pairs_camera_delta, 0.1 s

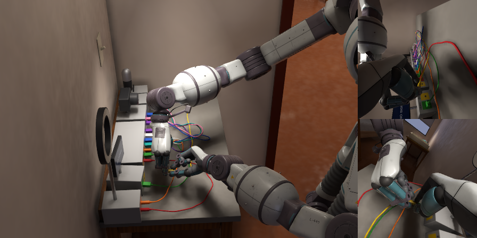R -50 179 1506, 4 86 50, -12 50 -86, 0, tips 22 45 153, 25 71 155, 9 56 79. L -15 181 1503, -82 41 40, -4 66 -75, 5, tips 19 -40 153, 24 -75 155, 9 -56 79. Base. Camera 1084, -4 -82 -57

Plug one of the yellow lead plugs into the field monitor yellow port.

R: position x=+0 y=+0 z=+0 thumb thumb_x=+1 thumb_y=+9 thumb_z=-3 index index_x=+2 index_y=-11 index_z=-3 middle middle_x=+0 middle_y=+0 middle_z=+0 | L: position x=+6 y=+0 z=+1 rotation rx=-0.4 ry=-0.2 rz=-0.6 grip=-2 thumb thumb_x=+1 thumb_y=-1 thumb_z=+0 index index_x=+0 index_y=+1 index_z=+0 middle middle_x=+0 middle_y=+2 middle_z=+5 | base forward=+0 left=+0 turn_left=+0.0
